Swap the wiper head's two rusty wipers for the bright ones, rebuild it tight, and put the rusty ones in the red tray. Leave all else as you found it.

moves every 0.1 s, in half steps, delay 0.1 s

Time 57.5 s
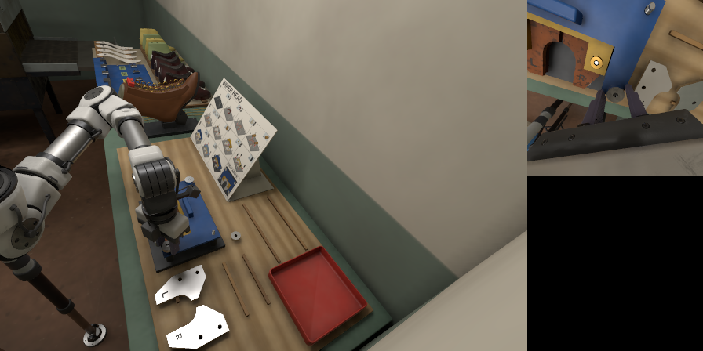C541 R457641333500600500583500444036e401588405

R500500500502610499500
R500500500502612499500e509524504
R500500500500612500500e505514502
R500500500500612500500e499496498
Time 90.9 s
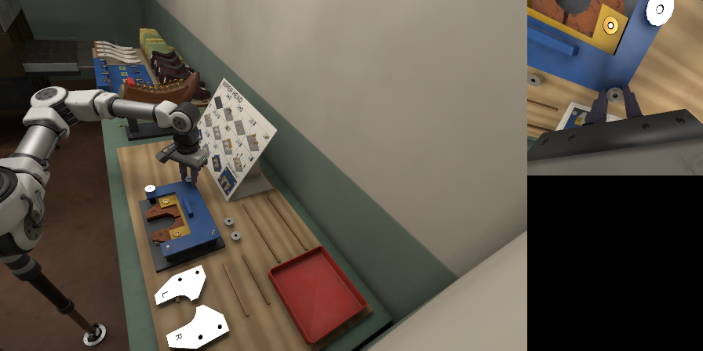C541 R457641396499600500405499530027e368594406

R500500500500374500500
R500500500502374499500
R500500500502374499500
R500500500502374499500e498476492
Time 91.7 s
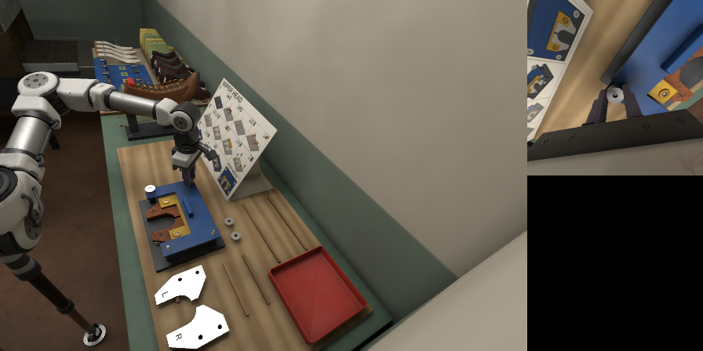C541 R457641396499600499479499402027e367583403

R499500498502374499500e499498498
R499500498502374499500e502498499
R499500498503374501500e501504502
R499500498501374502500
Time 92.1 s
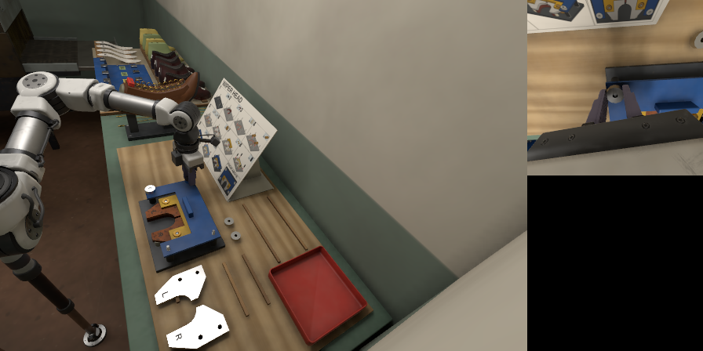C541 R457641396500600499571500429027e367583403

R499500498501374502500e501502502
R499500498501374502500e503498501
R499498498500374500500e502510504
R501496497500374500500e501494497
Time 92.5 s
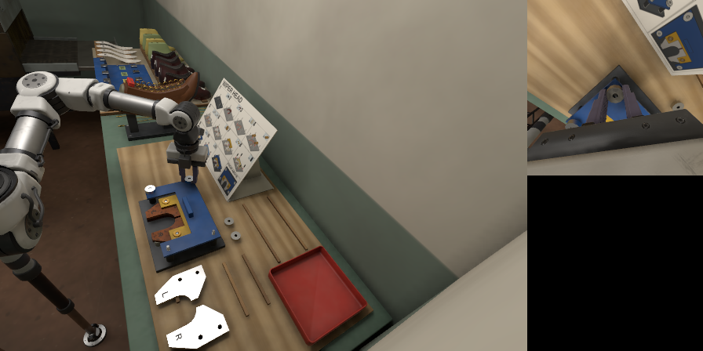C541 R457641396500600500600500510027e367583403

R501496497500374500500
R500494500500382500500e502472490
R500496500500424500500
R500498500500468500500
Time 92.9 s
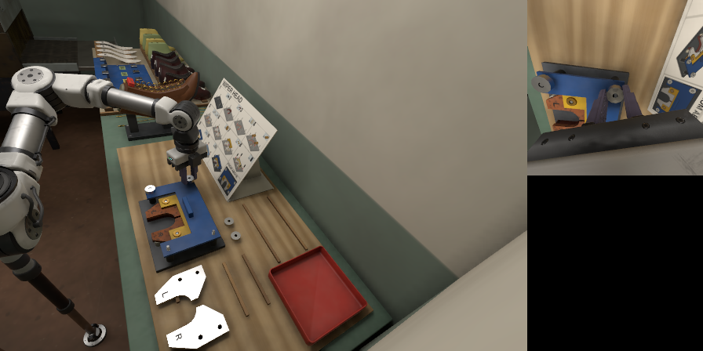C541 R457640396500600500565500576027e367580401

hold
hold
R500480500500534500500e500512504
R499464503500568500500e499518507
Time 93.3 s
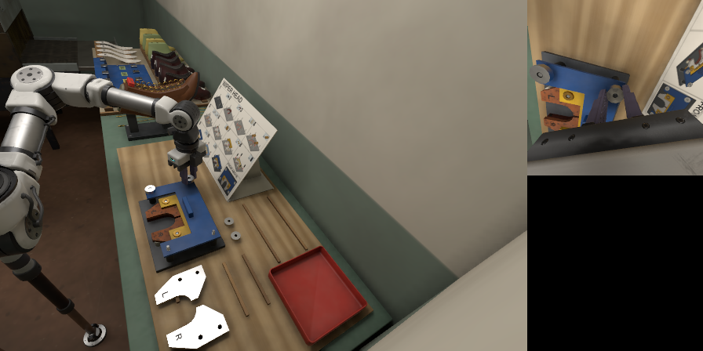C541 R457640396500600500555500583027e367579401

R489466513500592500500e490526507
R476484524498598501500e480536508
R467502528498602501500e475546508
R469512527500602500500e475550508
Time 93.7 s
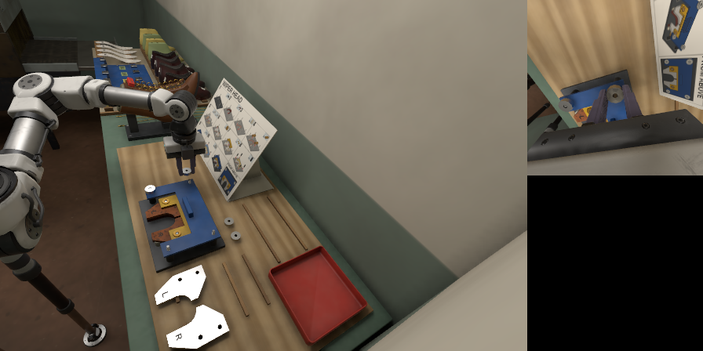C541 R454634399500600499594500533027e365584403

R473522525500604500500
R477528521500604500500
R480534517501604502500
R485538514500604500500e486518498
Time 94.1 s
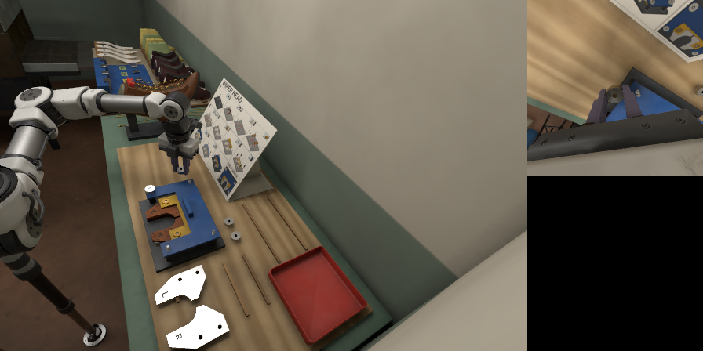C541 R448639404500600500593500462027e360595404

R489542510500602500500e487512497
R492542506500602500500
R495546503500602500500
R496548502498598501500
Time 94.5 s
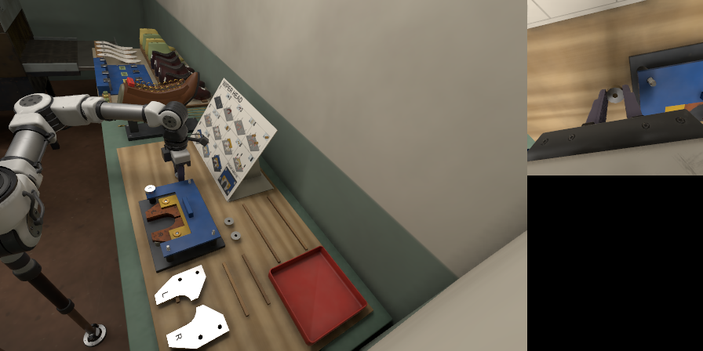C541 R446647406499600500544500410027e357600404

R498544501500582500500
R501534502500562500500
R500520500500536500500
R500508500500514500517
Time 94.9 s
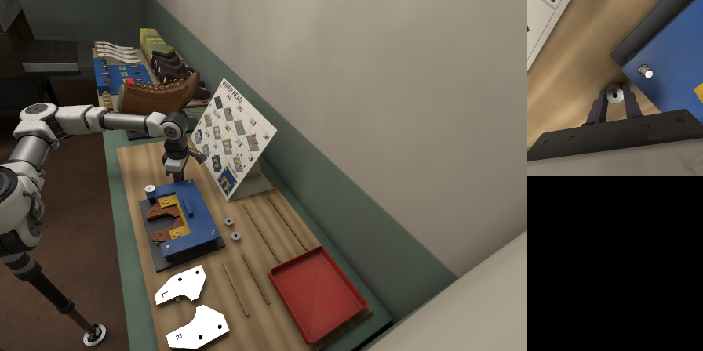C541 R446656406499600500493500400027e356607405

hold
hold
hold
hold
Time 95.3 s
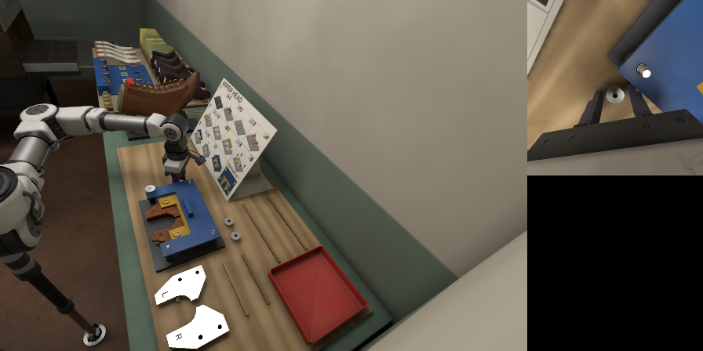C541 R446656406499600500490500400044e356607405

hold
R500478500500524500500
R500454500500552500500
R500434500500578500500e503456496
R500430500498592501500e502450495
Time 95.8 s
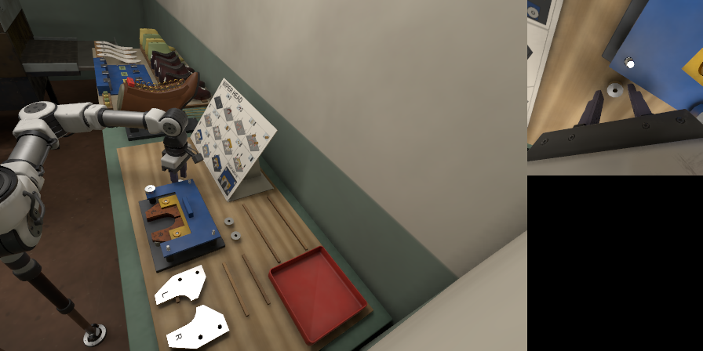C541 R446650406500600500467500406044e356605405

R496430497498602501500e499438489
R495434489500604500500e495452489
R487440480500606500500e487448484
R480452470500606500500e484468486
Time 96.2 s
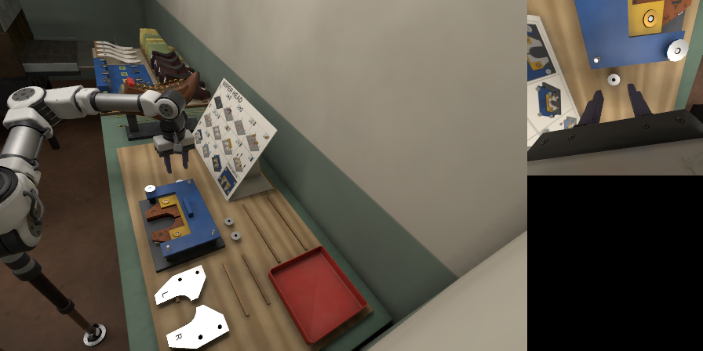C541 R445636404500600500413500450044e356594403

R474468459498604501500e477476485
R471482452498604501500e473490487
R468492447500606500500e469490484
R467500445500606500500e468498485
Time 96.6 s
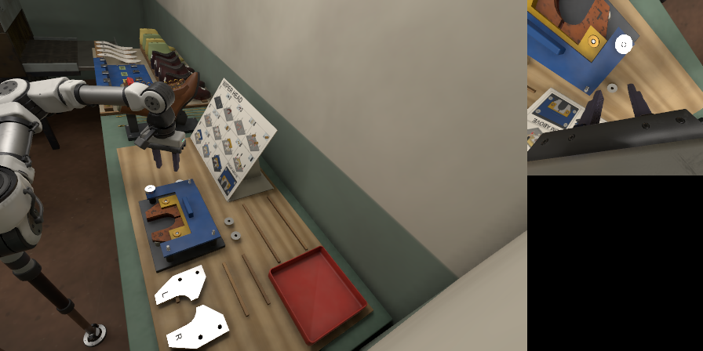C541 R441630397500600500401500512044e352589400

R467510445500604500500e472512490
R467518445498602501500e472512490
R472530454498598501500e478526496
R477542464498588501500e486542503
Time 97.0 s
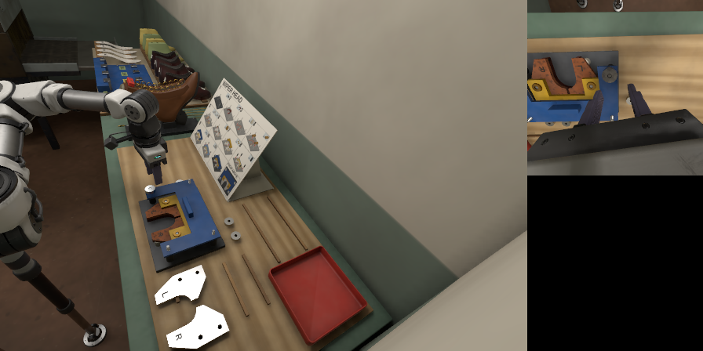C541 R433633385500600500442500581044e345590397

R490546480500570500500e496550509
R496540493500550500460e502542508
R499524498500526500460e503526505
R500510500500510500460
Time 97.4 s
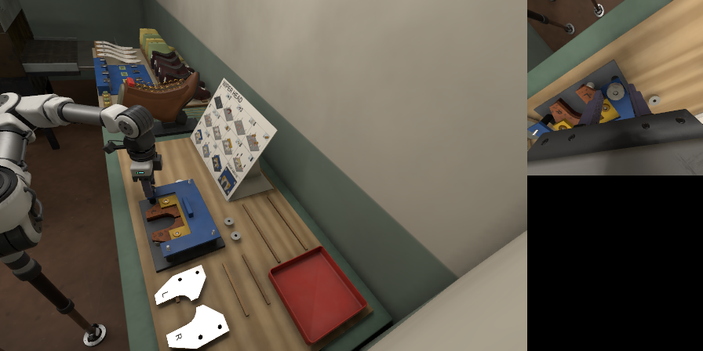C541 R431641381500600500484500599044e343599398

R500500500500502500462
hold
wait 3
R501500497500448500500
R499500498500398500500
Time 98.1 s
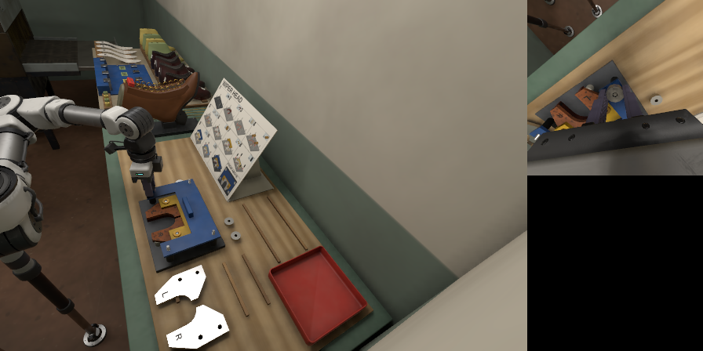C541 R431642381500600500486500599027e343600399

R499498498500372500500e490440480
R499498498500372500500
R499498498500372500500e494436476
R499498498500370500500
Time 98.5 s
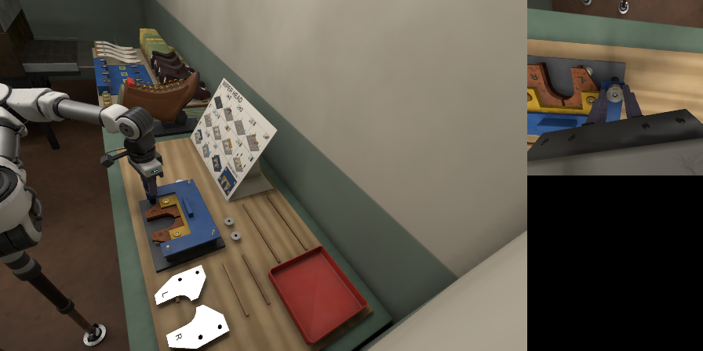C541 R431642381500600500421500561027e342591395

R501498497500370500500e495466487
R501498497499370498500e498484492
R501498497499372498500e499496498
R501498497499370498500e500500500
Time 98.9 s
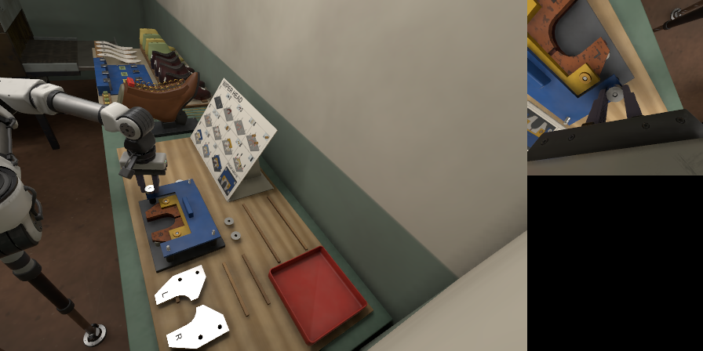C541 R431642381499600500403500476027e341583392

R502498499499370498500e498496496
R502498499499370498500e499500498
R502498499499372498500e498506501
R502498499501372497500e498504501
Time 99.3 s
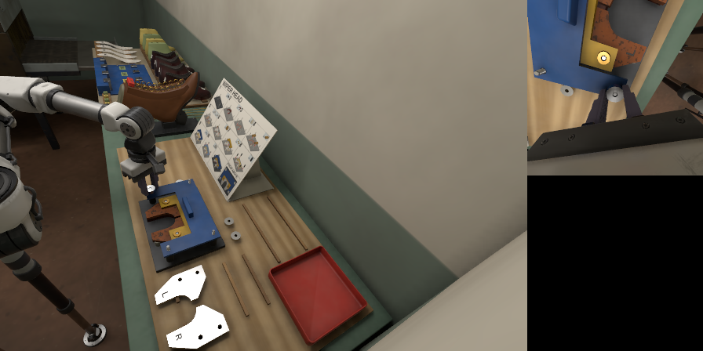C541 R431642381499600500459500409027e341582392

R502498499501372497500e498506501
R502498499502372499500e496494497
R502498499500372500500e500498500
R502498499500372500500e499494498
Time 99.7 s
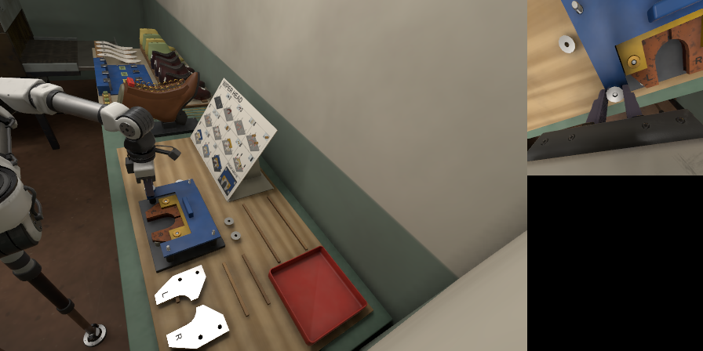C541 R431642381499600500546500411027e341583392

R502498499500372500500e500496500
R502498499500372500500e502506504
R500498500500372500500e500500500
R500498500500382500510e501504502
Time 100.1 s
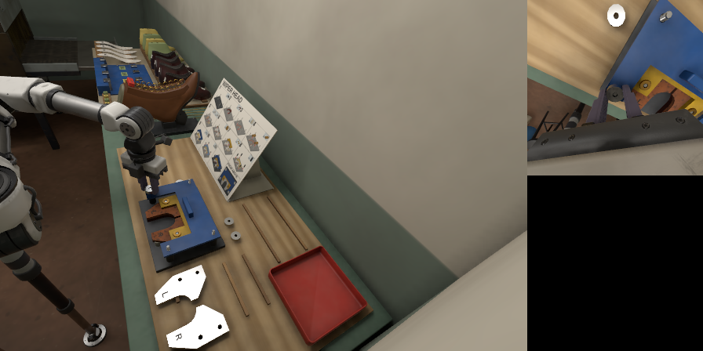C541 R431641381500600500598500481027e341582392

R500498500500420500509
R500498500500472500500e502508504
R500498500500538500500
R502500499500590500500
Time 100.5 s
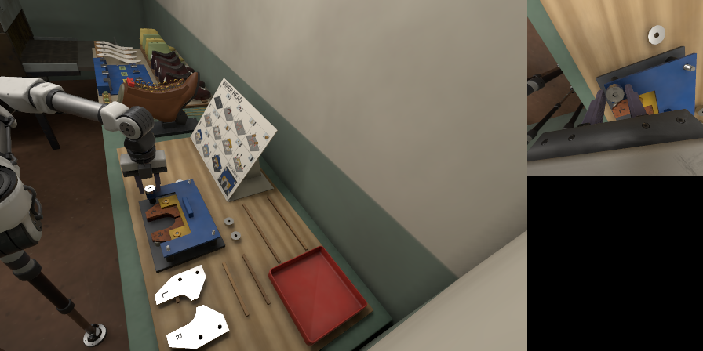C541 R431641381500600500593500537035e341583392

R502502499500616500500
R500502500500622500500
R500500500500622500500e511562521
R500500500500622500500e506536512
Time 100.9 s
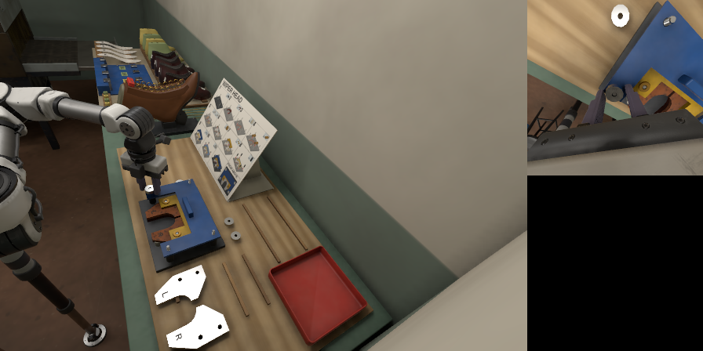C541 R431641381500600500594500466036e342593396

R500500500500622500500e503516505
R498500501502622499500e498494496
R500500500500622500500e500500500
R500500500500622500500e502498499
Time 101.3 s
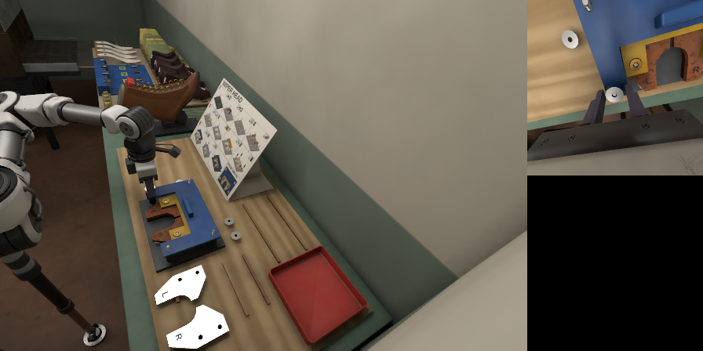C541 R431641381500600500535500406036e343597398

R500500500500622500500e503504501
R500500500500620500500e498488496
R500500500500620500500
R500500500500622500500e499494498
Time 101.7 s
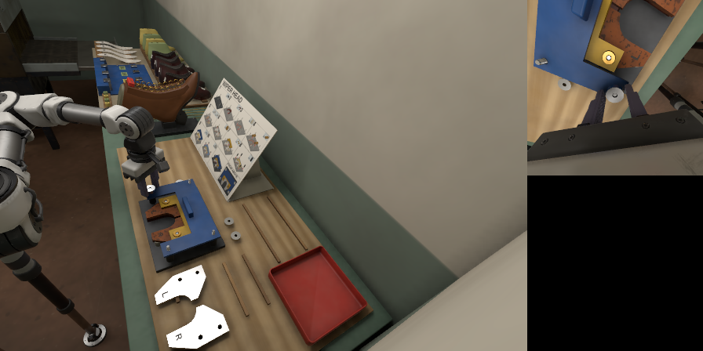C541 R431641381500600500462500408036e343597398

R500500500500622500500e501506502
R500500500500622500500e501490497
R500500500500622500500e501506502
R500500500500622500500e499494498
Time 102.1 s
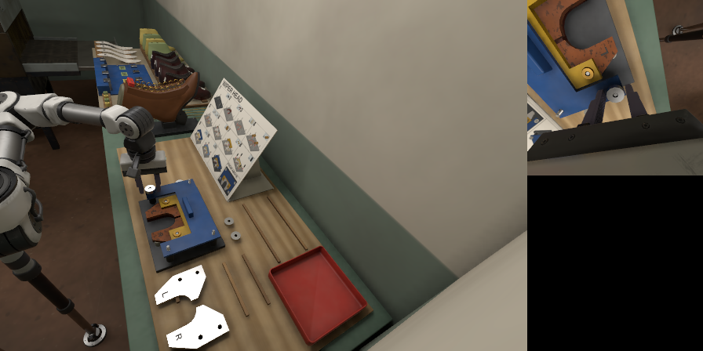C541 R431641381500600500405500468036e343597398

R500500500500622500500e504508503
R500500500500620500500e499494498
R500500500500620500500e501506502
R500500500500614500464
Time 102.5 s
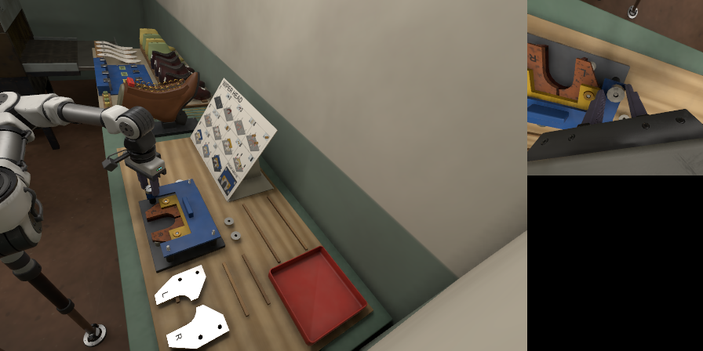C541 R431641381500600499420500559036e343598398

R500500500500578500500
R501500502500534500500
R500500500
hold
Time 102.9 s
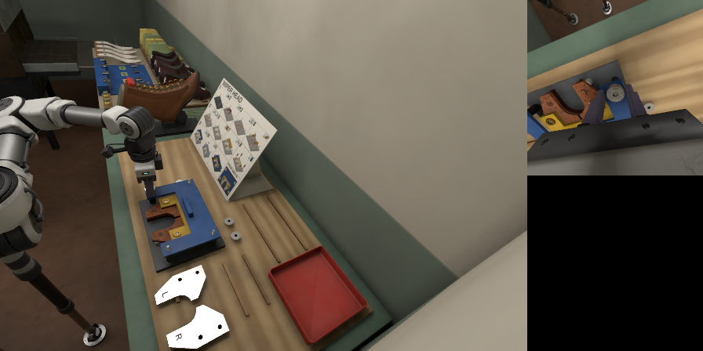C541 R431641381500600500463500593036e344601399

R501500497500500500500
hold
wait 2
R499500498500450500500
R499500498500400500500e488454486
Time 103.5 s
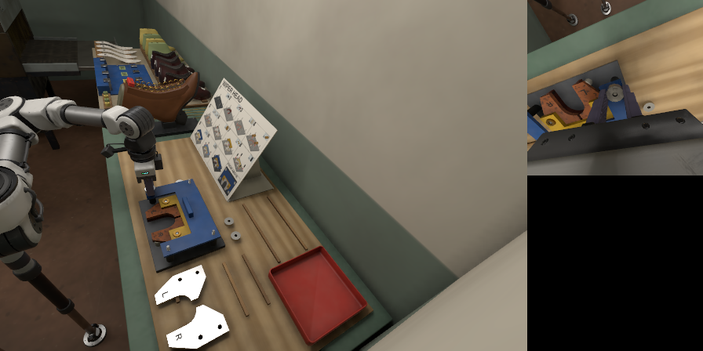C541 R431641381500600500462500592027e344601399

R499500498500374500500
R499500498500372500500
R501500497500372500500e490436476
R501500497500370500500
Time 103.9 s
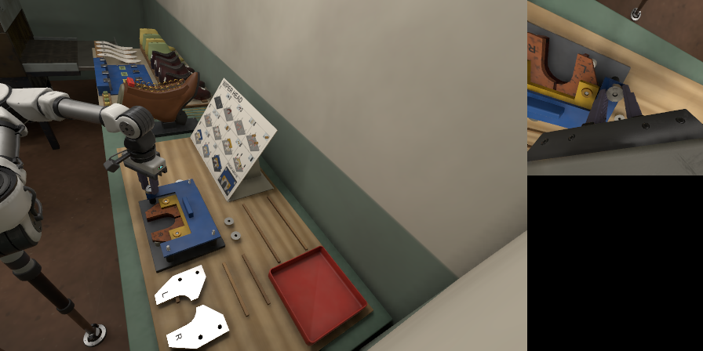C541 R431641381500600500405500532027e342592396

R501500497500370500500e496450479
R501500497500370500500e499476489
R501500497500372500500e503500501
R501500497500370500500e503500501
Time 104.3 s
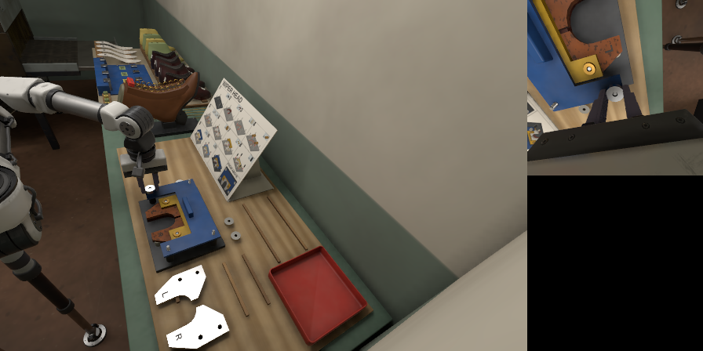C541 R431641381500600500416500445027e341582392

R502500499500370500500e500498500
R502500499500370500500e502498499
R502500499500372500500e501492497
R502500499500370500500e503498501
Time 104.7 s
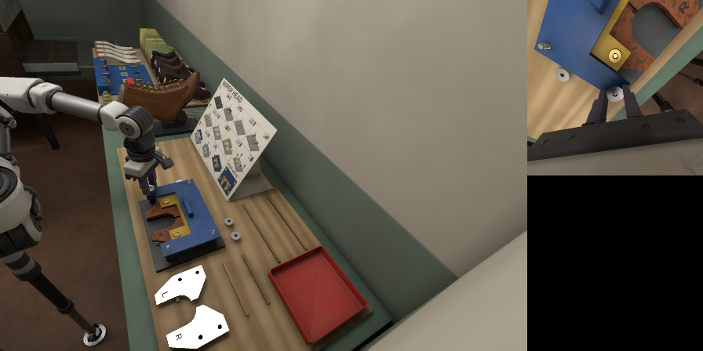C541 R431641381500600500490500400027e341583392

R502500499500370500500e502504504
R502500499500370500500e503502501
R502500499500372500500e501502502
R502500499500370500500e501492497
